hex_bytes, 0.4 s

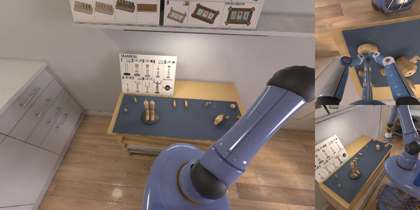R 529 715 317, 0 100 0, -74 0 68, 2, tips 0 -8 147, 8 5 147, -7 4 147. Base. Camera 790, 0 82 57, 100 0 0

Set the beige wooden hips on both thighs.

82E8506E2800800800FFF8008037F78067FC7F77F7803804800800800
